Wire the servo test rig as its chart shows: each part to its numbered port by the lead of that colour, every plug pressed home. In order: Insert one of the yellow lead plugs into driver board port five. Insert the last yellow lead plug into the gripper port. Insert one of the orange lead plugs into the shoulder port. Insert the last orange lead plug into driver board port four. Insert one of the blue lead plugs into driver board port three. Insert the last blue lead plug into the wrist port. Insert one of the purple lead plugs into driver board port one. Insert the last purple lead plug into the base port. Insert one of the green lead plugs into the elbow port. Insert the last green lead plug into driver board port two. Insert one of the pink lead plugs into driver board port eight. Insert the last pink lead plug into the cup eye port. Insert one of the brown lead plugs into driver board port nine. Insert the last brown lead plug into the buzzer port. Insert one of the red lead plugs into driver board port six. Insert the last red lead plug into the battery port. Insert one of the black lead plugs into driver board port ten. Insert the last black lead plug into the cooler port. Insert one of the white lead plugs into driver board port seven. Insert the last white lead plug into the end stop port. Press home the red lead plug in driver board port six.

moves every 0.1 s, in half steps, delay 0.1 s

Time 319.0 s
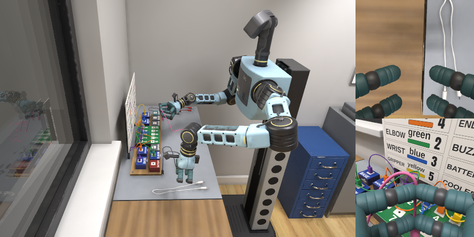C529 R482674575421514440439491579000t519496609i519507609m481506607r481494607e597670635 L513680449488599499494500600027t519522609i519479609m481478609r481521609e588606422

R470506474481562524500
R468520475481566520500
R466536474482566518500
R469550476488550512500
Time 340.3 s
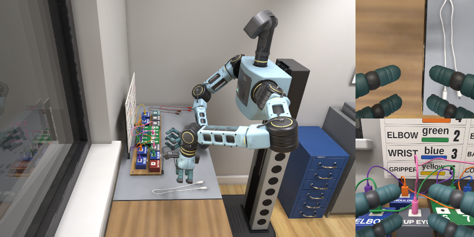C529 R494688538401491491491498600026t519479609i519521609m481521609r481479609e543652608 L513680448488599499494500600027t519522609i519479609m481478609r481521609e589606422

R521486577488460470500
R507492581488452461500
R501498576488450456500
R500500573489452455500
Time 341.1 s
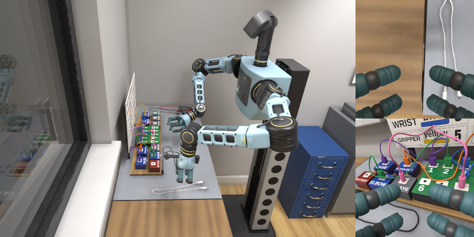C529 R496688560422530445451525584026t519479609i519521609m481521609r481479609e544627650 L513680449488599499494500600027t519522609i519479609m481478609r481521609e589606422

R501504567494470457500
R501506572497474456500
R501508572499478455500
R500508573499482455500
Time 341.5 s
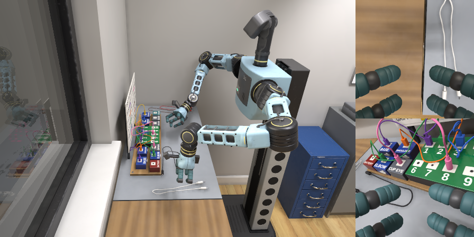C529 R497689572443546432446541574026t519479609i519521609m481521609r481479609e555619663 L513680449488599499494500600027t519522609i519479609m481478609r481521609e589606422

R501508576500484458500
R501508580502488459500
R503510599508492453500
R504512620511494445500
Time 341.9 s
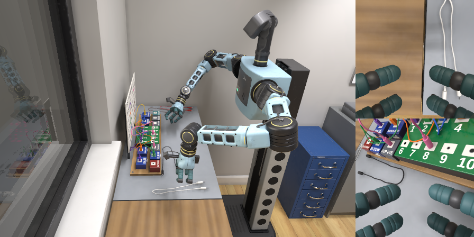C529 R497691585463559428452554569026t519479609i519521609m481521609r481479609e564617668 L513680449488599499494500600027t519522609i519479609m481478609r481521609e589606422

R505514636516500443500
R506514643520506445500
R508516644526510450500
R510516645531514455500
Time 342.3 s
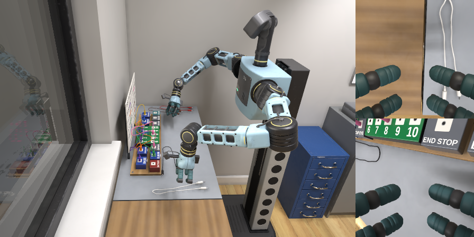C529 R498694609484574435472560575026t519479609i519521609m481521609r481479609e567613670 L513680449488599499494500600027t519522609i519479609m481478609r481521609e589606422

R510516645535518459500
R511514643540522464500
R513516642546526469500
R514518640553528477500
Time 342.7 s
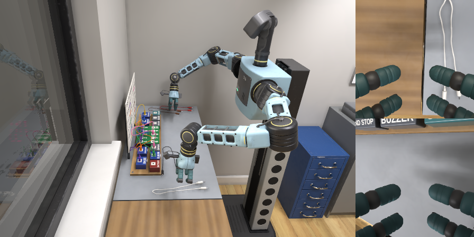C529 R500697635498588453494547588026t519479609i519521609m481521609r481479609e568612671 L513680449488599499494500600027t519522609i519479609m481478609r481521609e589606422

R515524634561530485500
R515528621563530490500
R512534590554526495500
R507534559541518498500
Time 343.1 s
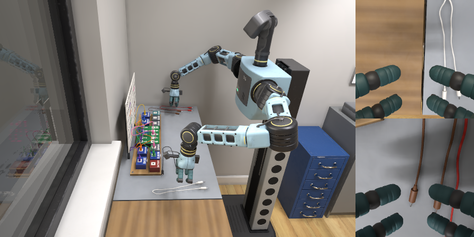C529 R503702658501599485515515598026t519479609i519521609m481521609r481479609e569611672 L513680449488599499494500600027t519522609i519479609m481478609r481521609e589606422

R504524529524510501500
hold
hold
R502500501
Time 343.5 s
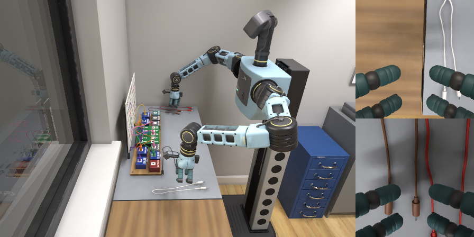C529 R503706664501600499521501598026t519479609i519521609m481521609r481479609e568611671 L513680449488599499494500600027t519522609i519479609m481478609r481521609e589606422

hold
R502504501t500501500i500499500m500499500
R499522502502500501500t500503499i500495498m500495498r500505498
R498540504504500502500t500503500i500497500m500497500r500503500
